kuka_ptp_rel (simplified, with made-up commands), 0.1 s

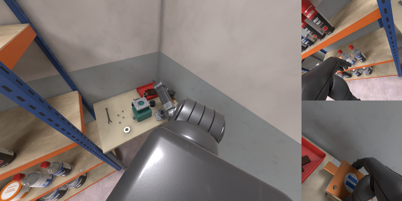R joints 5 27 38 80 -22 -92 75, 236 -686 70, -3 -4 -100, -49 -87 5, 89, tips 15 -6 125, 24 99 125, 7 99 126, -11 42 56, -22 42 51. L joints -11 6 -3 136 5 -87 3, 330 198 143, 0 0 -100, -100 8 0, 96, tips 15 12 123, 21 -106 124, 4 -106 125, -13 -107 122, -28 -104 102. Torso joints 385. Base. Head -58 47. Camera 32 -71 716, 36 -57 -74, -85 -53 0

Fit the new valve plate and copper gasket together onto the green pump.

R: PTP_REL {A1 0.23, A2 0.51, A3 -0.27, A4 3.09, A5 0.28, A6 -3.08, A7 -1.80}
R: GRIP(74.9)
